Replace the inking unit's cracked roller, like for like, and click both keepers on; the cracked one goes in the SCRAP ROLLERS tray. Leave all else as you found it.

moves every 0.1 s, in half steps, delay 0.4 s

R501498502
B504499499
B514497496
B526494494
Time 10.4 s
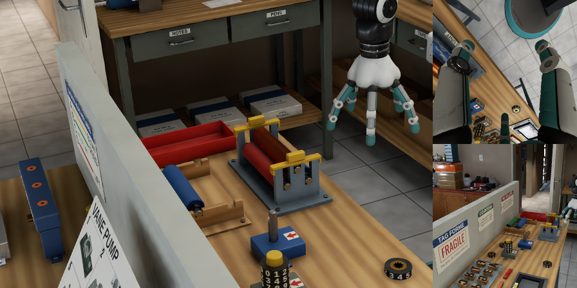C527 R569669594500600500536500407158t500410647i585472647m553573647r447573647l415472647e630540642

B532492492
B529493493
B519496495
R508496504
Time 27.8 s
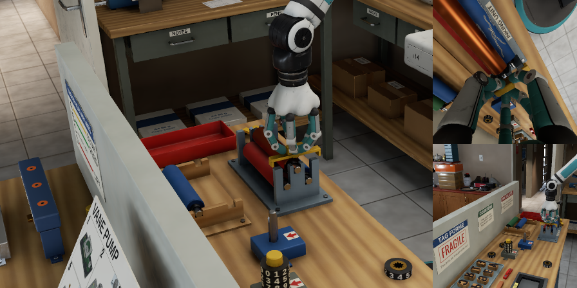C527 R527679589500600500534500406009t500488641i523494646m506511642r494511642l475493645e594551631

hold
hold
hold
R502500503
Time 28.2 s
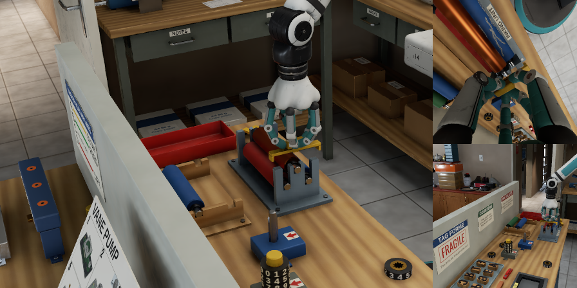C527 R527676589500600500534500406009t500488641i523494646m506511642r494511642l475493645e596550632

R501502502
R501500502
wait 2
R515498480
R529500456
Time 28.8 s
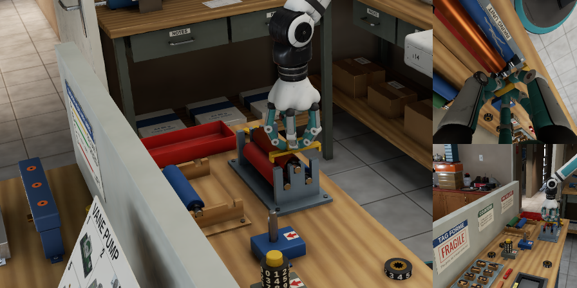C527 R527676589500600500534500406009t500488641i523494646m506511642r494511642l475493645e596550632

R543506432
R552516421
R547542427
R536568446
R520586471
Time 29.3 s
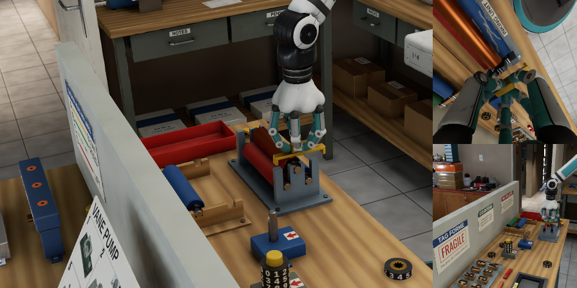C527 R530676584500600500534500406009t500488641i523494646m506511642r494511642l475493645e597551630

R508588491
R501572502
R501550502
R501534502
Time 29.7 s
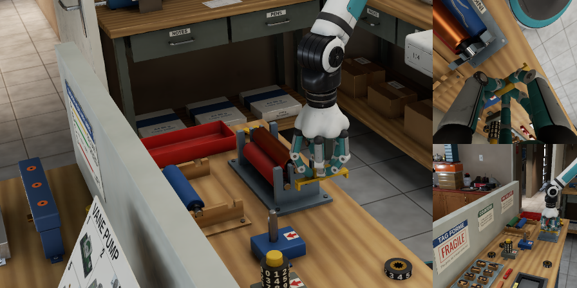C527 R539685569500600501534501406009t500488641i523494646m506511642r494511642l475493645e596555620

R502524503
R501514504
hold
hold
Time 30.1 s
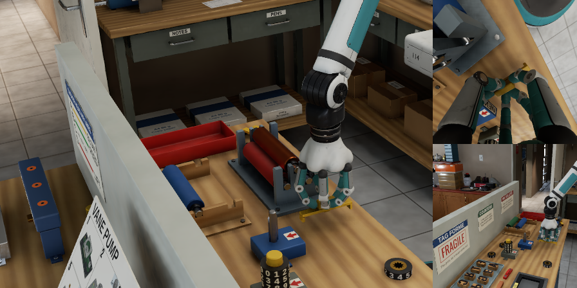C527 R540701567500600500534500406009t500488641i523494646m506511642r494511642l475493645e591563614

hold
R501496502t500516488i466510477m486478480r514477479l533510479
R501494502t500499500i499500500m500499500r500499500l501500500
Ri500500501m501500500r500501500l500500501
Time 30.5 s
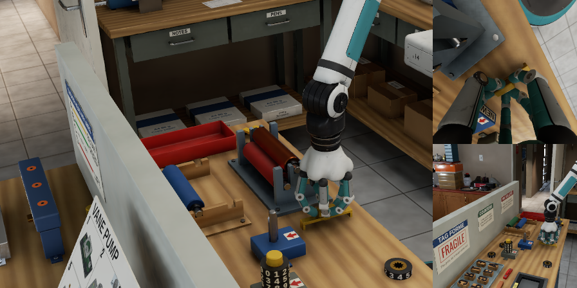C527 R540705567500600500534500406009t500488641i523494646m506511642r494511642l475493645e589565613

Ri500500499m500501500r500501500l500500499
Rt500501499i500500499m500500499r500500499l501500499
Rt500500499m500500499r500500499l500500499
Rt500495500i503499500m503504500r497503500l497499500
Rt500485503i507497500m509511502r490511502l492497500
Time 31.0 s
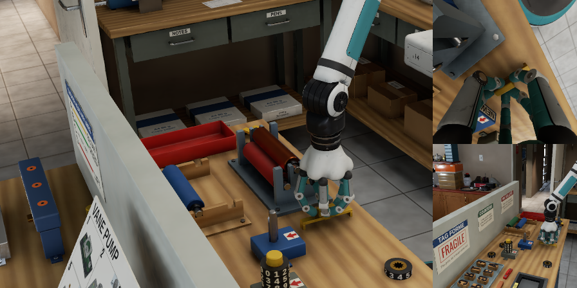C527 R540705567500600500534500406012t500485642i525493647m507512643r493512644l473492646e589565613

Rt500480504i512495499m512514503r488514502l488495500
Ri508497500m510512503r489512503l492496500
Rt500492502i503498500m507507502l497498500
Rt500509502i512496501m507508502r493508502l489496501
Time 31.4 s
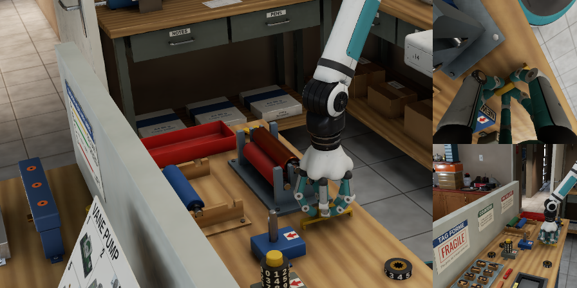C527 R540705567500600500534500406015t500484642i526493646m508514642r493514643l471492646e589565613

Rt500512501i524492502m513517502r488517501l476492501
Ri523492501m513517501r488517500l476492500
Ri520493500m511515500r489515500l482494500
Ri511496498
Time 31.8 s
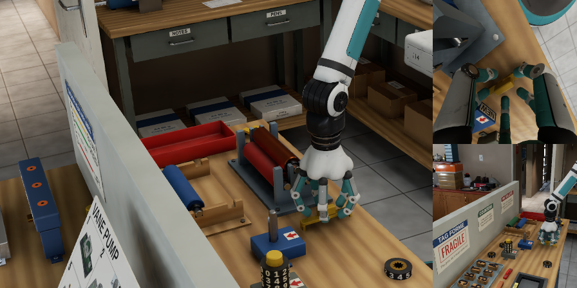C527 R540705567500600500534500406051t500465646i536489646m519527645r481527646l462488646e589565613

Rl496499500
hold
Ri501500500
hold
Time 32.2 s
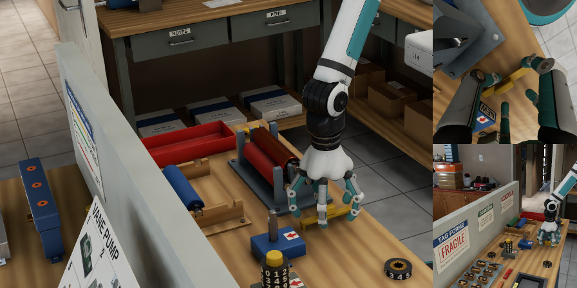C527 R540705567500600500534500406070t500477647i558481648m532544647r469543647l440480647e589565613

hold
R502476503
R502450503
R501428502
R500418503
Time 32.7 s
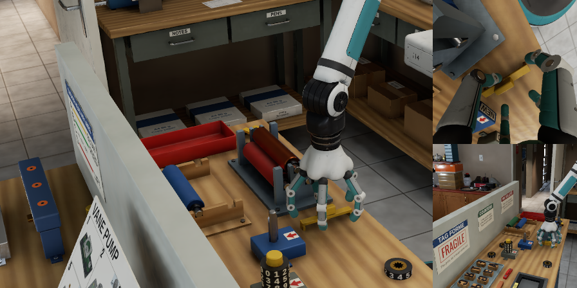C527 R540705567500600500534500406077t500477647i564479647m534547647r466547647l436479647e589565613

R496412511500508500500
R491416525500520500500
R484438544500540500500
R477466561500556500500
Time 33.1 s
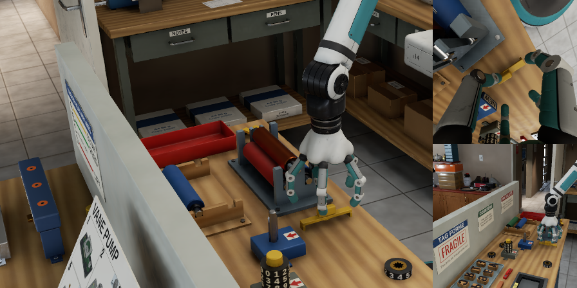C527 R540696567500600500534500406077t500477647i564479647m534547647r466547647l436479647e593560616

R473486570500562500500
R472494571500564500500
R473498570500566500500
R473498570500564500500
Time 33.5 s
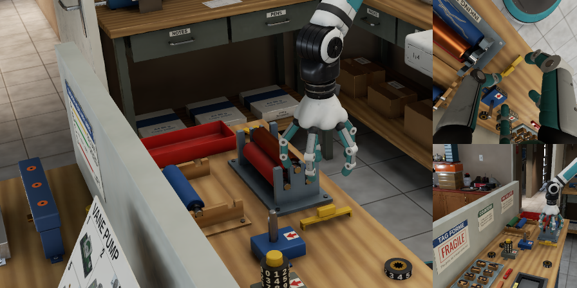C527 R538679574499600500513500401077t500477647i564479647m534547647r466547647l436479647e599552624

R475498571500564500500
R473498570500564500500
R473500570500564500500
R473500570500564500500
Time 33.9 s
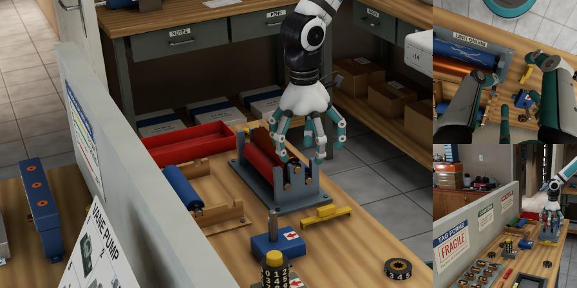C527 R532678589499600500465499406077t500477647i564479647m534547647r466547647l436479647e598550631

R475500568500562500500
R477506564500558500500
R484524544500540500500
R493540523502520499500
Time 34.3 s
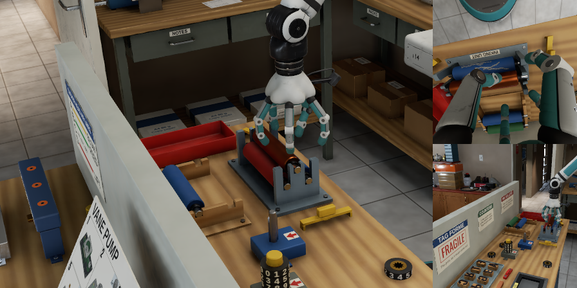C527 R526678603500600500425499433077t500477647i564479647m534547647r466547647l436479647e596549637

R497542510502508499500
R500536503
R501532502
R504528502
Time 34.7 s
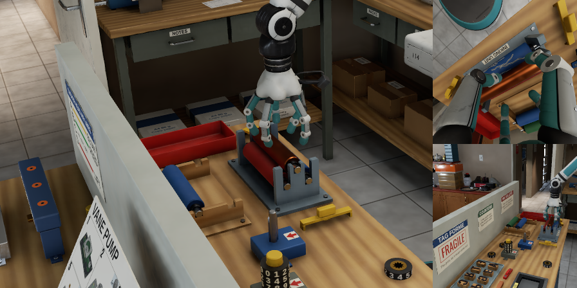C527 R521682614500600499407500464077t500477647i564479647m534547647r466547647l436479647e593549641

R501516502
R501504502
hold
hold
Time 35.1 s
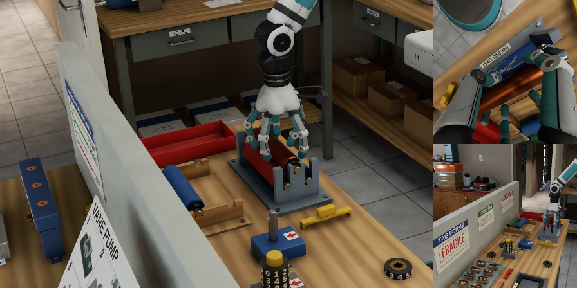C527 R521690615501600500406501466077t500477647i564479647m534547647r466547647l436479647e588553639

Rt500501500i499501500m499499500r501499500
Rt500502500i495502500m497496500r503496500l504501500
Ri492503500m495493500r505493500l507502500
Rt500501500i490503500m494491500r506491500l510503500
Ri489503500m493490500r507491500l510503500
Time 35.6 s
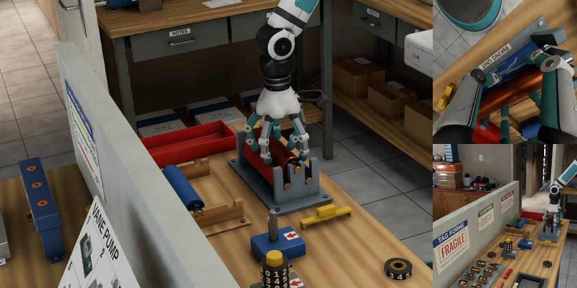C527 R521691615500600500406500466077t500477647i564479647m534547647r466547647l436479647e587554639

Ri489503500m493490500r507490500l511503500
Ri489504500m500500499r500500499l511504500
Ri489504500m502502499l511504499
Ri489504500m502502499l511504499
Ri488504500l512504500
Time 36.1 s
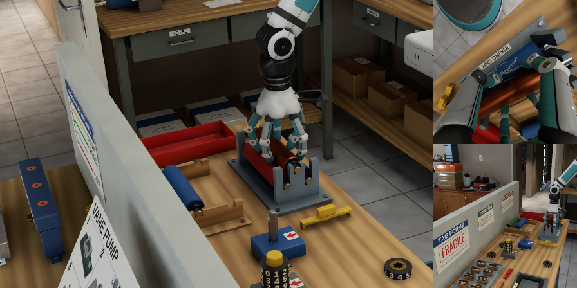C527 R521691615500600500406500466063t500479647i554482647m529540647r471540647l445482647e587554639

Ri488504500l511504500
Ri488505500l511504500
Ri488505499l511505499
Ri487506499l512505499
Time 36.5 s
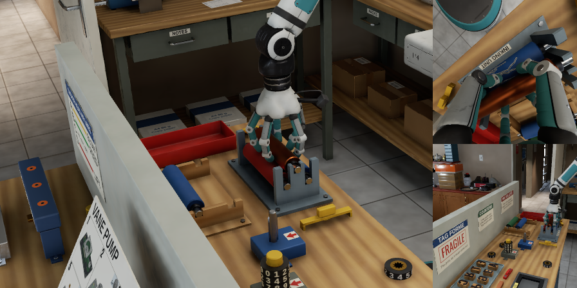C527 R521691615500600500406500466063t500479647i544485647m528540647r472540647l455485647e587554639

Ri493504499m501499500r499499500l512505499
Ri494504499m501499500r499499500l506504499
Ri494505499r499499500l506504499
Rt500502499i495504498m499496500r501497500l504504498
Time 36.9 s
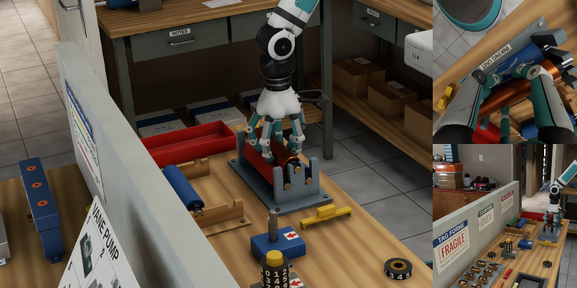C527 R521691615501600500406501466065t500479647i531488648m529541647r471541646l468488647e587554639

Rt500507497i488507494m494489498r506490498l511506495
Rt500513493i480509488m488482495r512482495l519509489
Rt500515491i476511485m485477492r515477492l523511486
Rt500510494i481511488l518512488
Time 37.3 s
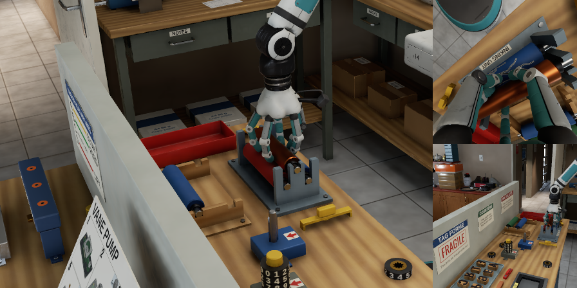C527 R521691615501600500406501466066t500479647i525489648m529542647r471542646l475489647e587554639

Ri489511492l511512492
Ri491511494l509512494
Rm490478493r510478493l508512494
Rr509478493
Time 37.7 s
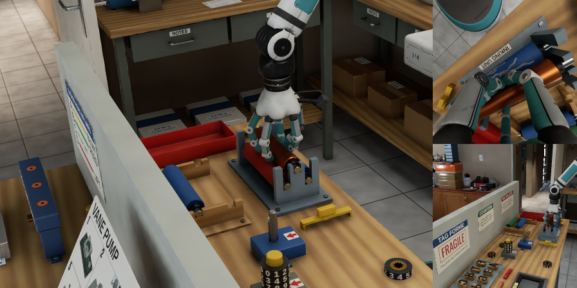C527 R521692615501600500406501466053t500489641i513489642m525539646r475539646l487489642e586554639

hold
hold
Ri492512493m491478492r508478493l508513493
R501494502
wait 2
R501480502i492513494m492477493r508477493l507514494
R500466503
R496450501
R483438495
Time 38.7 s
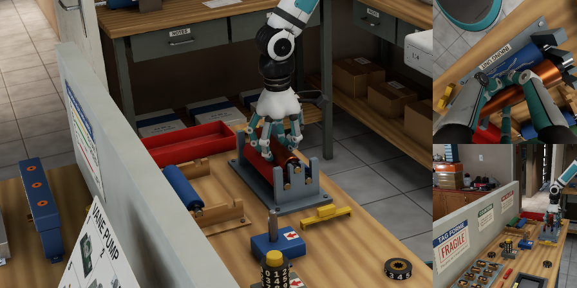C527 R521691615501600500406501466052t500489642i512489642m524539646r476539646l487489642e586554639

R452458484i493514494m493476492r507476493l507515494
R421486474
R406504468
R403506467
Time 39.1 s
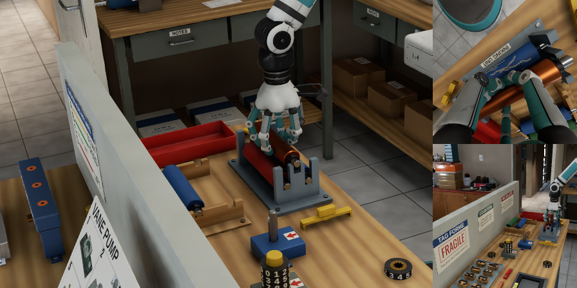C527 R521686615501600500406501466052t500489642i513489643m524539646r476539646l487489643e589552640

R406506468i493515494r506475492l506516494
R410510469
R431528478498500504500
R456548486i494516494m494475492r506475492l506517494
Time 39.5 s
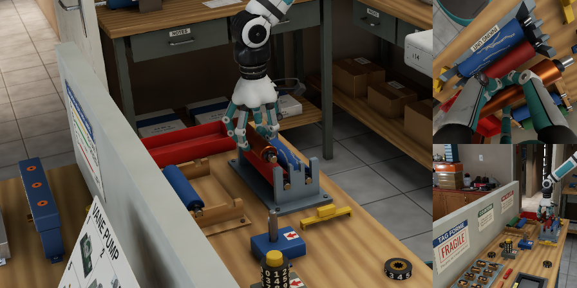C527 R509682610501600500406501466052t500489642i513489643m524539646r476539646l487489643e582558637

R479548493
R494536499
R501516502
hold
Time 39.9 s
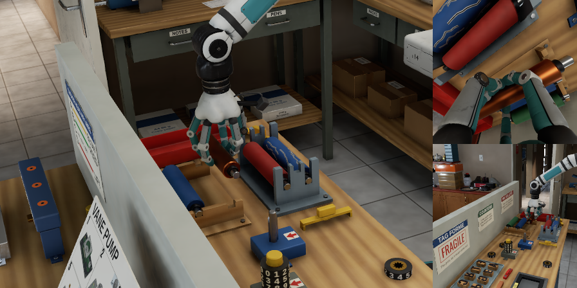C527 R487687603501600500406501466052t500489642i513489643m524539646r476539646l487489643e570573633

Rm495474492r505474492l505518494
hold
R502496503
R504504502i495517494r504474492
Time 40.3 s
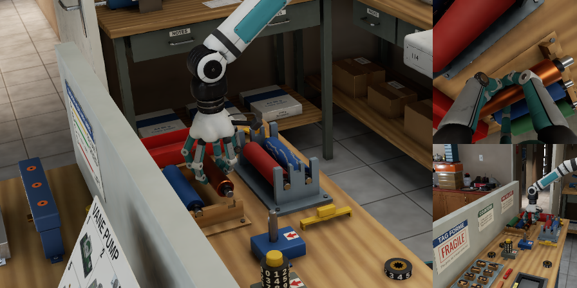C527 R484696602500600500406500466053t500489642i513489643m524539646r476539646l487489643e566579632

R504512499
R504514499
R501512502
R501510502
R501510502i495518494m496474491r503473491l504519494
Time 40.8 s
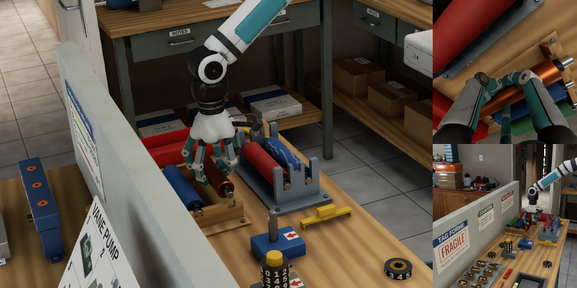C527 R484697602500600500406500466053t500489642i513489643m525539646r476539646l487489643e566579632

R501504502
hold
hold
Rt500493500i504499500m506508501r494508501l496499500
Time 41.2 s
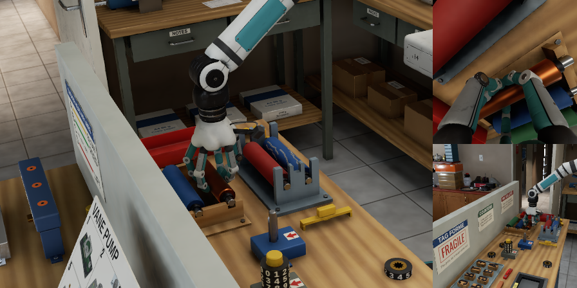C527 R485701602500600500406500466053t500489642i513489643m525539646r475539646l487489643e565581631

Rt500494499
Rt500494499i504499500m506508501r494508501l496499500
Rt500498500i505500499m506508500r495508500l495500499
Rt500501501i505500500l495501500
Ri505501499m501502499r498502499
